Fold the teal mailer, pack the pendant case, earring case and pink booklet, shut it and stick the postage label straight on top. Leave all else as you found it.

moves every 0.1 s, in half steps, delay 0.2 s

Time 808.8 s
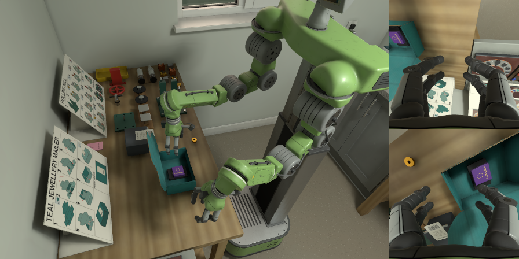C547 R482727448503600499470500405091t518446647i518554647m482554646r482446646e547676485 L509709354467594506521513403039t518527647i518473646m482472647r482527646e583689391

R472500575504574502500
R464500561504574502500
R461502550503574503500
R459500544503574503500
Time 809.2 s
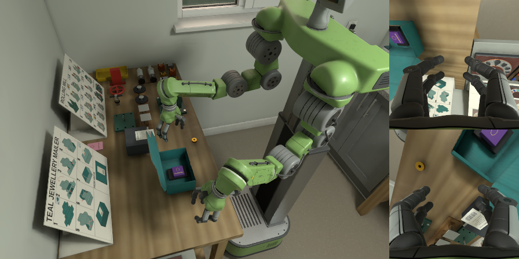C547 R477727463502600499430501429092t518446647i518554647m482554646r482446646e547676489 L509709354467594506521513403039t518527647i518473646m482472647r482527646e583689391

R461500540503568503500
R476500528503542503500
hold
hold
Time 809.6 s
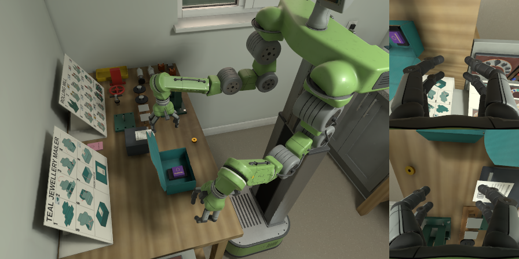C547 R468727472501600500404501474092t518446647i518554647m482554646r482446646e542673491 L508709354467594506521513403039t518527647i518473646m482472647r482527646e583689391

R503496500498500501500
R503498500
R503500500500500500500
hold
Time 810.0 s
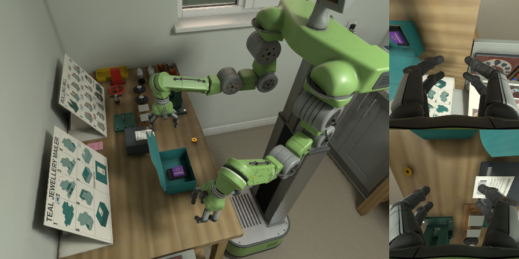C547 R468727473500600499403500474092t518446647i518554647m482554646r482446646e542673491 L509709354467594506521513403039t518527647i518473646m482472647r482527646e583689391

B506498500
R501498502 B515496500
B526494500
B535492501
